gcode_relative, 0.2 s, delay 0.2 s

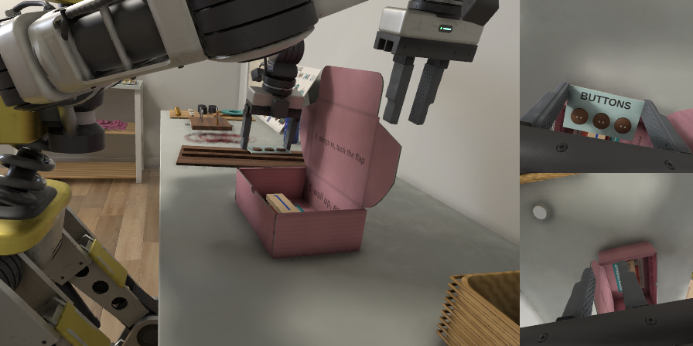R 496 -267 1036, -3 14 -99, -99 -13 1, 30. L 398 96 902, -7 16 -98, 99 12 -5, 89. Base. Camera 215 -724 1098, 20 93 -30, 98 -18 8

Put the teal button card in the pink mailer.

T2 G91 G1 X7.7 Y-48.9 Z-7.8 A0.0 B0.0 C0.0 S86.7
